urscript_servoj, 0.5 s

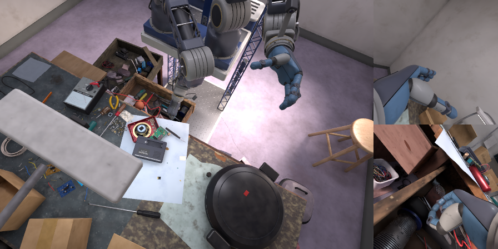R joints -47 91 4 122 33 -69 21, 445 55 679, 5 0 -100, 100 4 5, 0, tips 16 31 90, 16 45 92, 5 37 54, -8 36 48. L joints 50 -3 5 147 -33 -60 117, 580 342 1342, 94 -34 11, -35 -93 10, 81, tips 13 10 103, 18 -89 104, 3 -89 105, -11 -90 102. Torso joints 654. Camera 891 278 1639, -42 -13 -90, -48 87 9
servoj([-0.8171, 1.5968, 0.0711, 2.1281, 0.5681, -1.2047, 0.3729]) # right
rq_move(255) # right
set_thumb([0.016, 0.031, 0.090]) # right
set_index([0.016, 0.045, 0.092]) # right
set_middle([0.005, 0.037, 0.054]) # right
set_ring([-0.008, 0.036, 0.048]) # right
servoj([0.8800, -0.0544, 0.0871, 2.5599, -0.5787, -1.0492, 2.0459]) # left
rq_move(0) # left
set_thumb([0.013, 0.010, 0.103]) # left
set_index([0.018, -0.089, 0.104]) # left
set_middle([0.003, -0.089, 0.105]) # left
set_ring([-0.011, -0.090, 0.102]) # left
set_torso([0.654])

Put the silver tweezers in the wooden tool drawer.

servoj([-0.8167, 1.5970, 0.0711, 2.1227, 0.5690, -1.2003, 0.3704]) # right
set_thumb([0.016, 0.034, 0.089]) # right
set_index([0.016, 0.040, 0.089]) # right
servoj([0.8796, -0.0535, 0.0875, 2.5594, -0.5778, -1.0493, 2.0452]) # left
